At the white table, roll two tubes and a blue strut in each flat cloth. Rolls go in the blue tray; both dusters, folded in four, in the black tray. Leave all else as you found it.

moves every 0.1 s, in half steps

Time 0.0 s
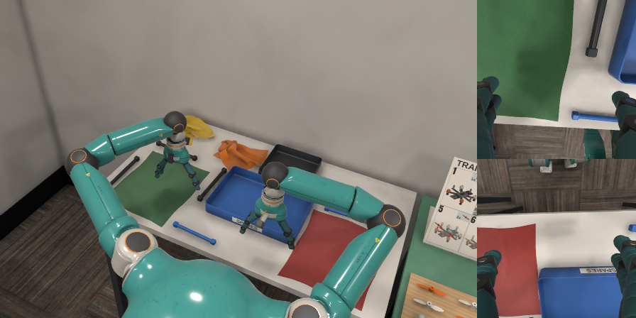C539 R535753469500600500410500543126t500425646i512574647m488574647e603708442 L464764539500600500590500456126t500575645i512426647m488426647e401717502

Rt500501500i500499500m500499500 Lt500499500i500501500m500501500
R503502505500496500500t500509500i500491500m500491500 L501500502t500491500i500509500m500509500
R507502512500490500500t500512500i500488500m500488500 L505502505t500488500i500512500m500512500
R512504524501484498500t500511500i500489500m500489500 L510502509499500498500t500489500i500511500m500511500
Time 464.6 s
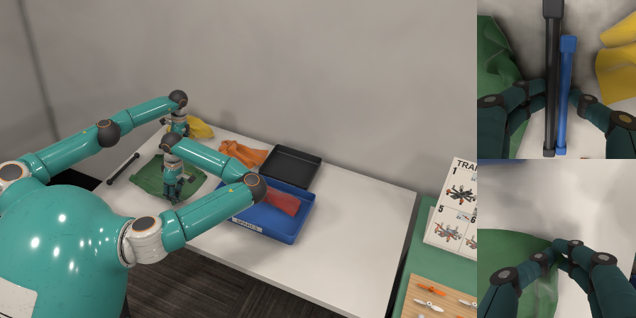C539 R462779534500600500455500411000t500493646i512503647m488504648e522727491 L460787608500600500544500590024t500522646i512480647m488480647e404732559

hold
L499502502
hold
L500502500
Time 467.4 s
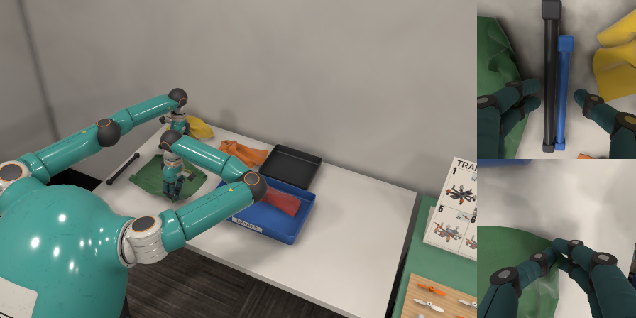C539 R462776534500600501455501411000t500493646i512503647m488504648e522726491 L460786608500600500544500590038t500529646i512474646m488474646e404731559

R501468504505500497500 L498472499500498500500t500500499i500498500m500498500
R503466505507500498500 L498468499501498498500e478484519
R502464507507500496500 L498466501502500494500t500501500
R500460506509500496500 L490464497502500492500
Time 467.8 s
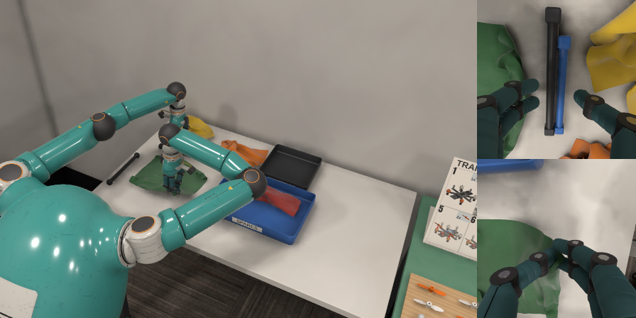C539 R462768536503600506455507411000t500493646i512503647m488504648e522722491 L460778608503600501544498590040t500529645i512472646m488472646e400728562

R500458506509500496500 L485464494500500492500
R500456506510500494500 L479462492500500492500
R500454506510500494500 L478462490498500491500t500504500i500496500m500496500
R500452508512500493500 L474466490497500489500
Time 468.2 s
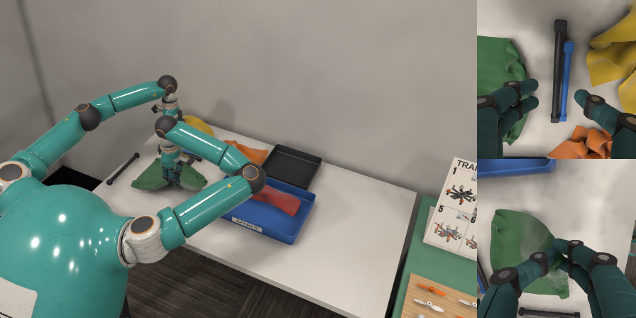C539 R462758537507599514455516412000t500493646i512503647m488504648e521717491 L456770606509600501543495590043t500531645i512470646m488470646e386725571

R502450509512500493500 L474472490496500486500
R502450509512500495500e493468494 L468474489494500484500
R501448511512500495500 L464476488493500481500
R501448511514500494500 L458476486491500479500
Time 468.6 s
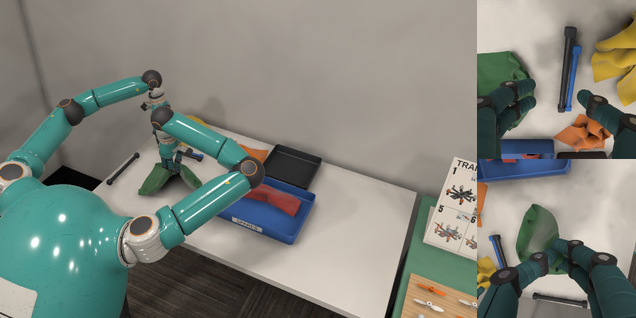C539 R463747539511597524456526414000t500493646i512503647m488504648e519711490 L449764603522598497542493590047t500533645i512468646m488468646e371725578

R501448511515500492500e490464493 L452478484491500481500
R502448513515502492500e489456487 L451478484491500481500
R502446513517500492500e489460487 L449478481491500479500
R504446514517500490500 L449480481491500479500
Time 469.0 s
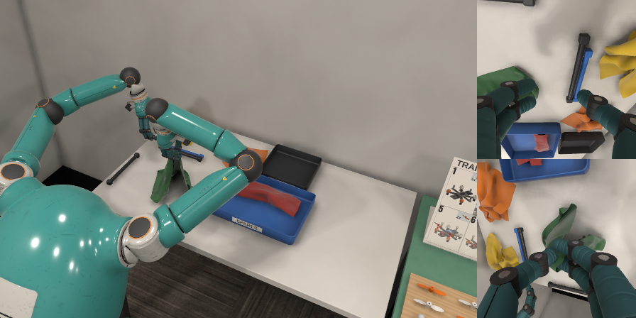C539 R463736542517592535458539418000t500493646i512503647m488504648e517703488 L439760600536593491541492591047t500533645i512468646m488468646e352727581

R504446514517500490500 L450484479491500481500
R502448513517500492500e491470489 L452486478491500481500
R502448513517500492500e488462482 L457488477491500481500
R504448514517500492500e490468485 L462488474491500481500
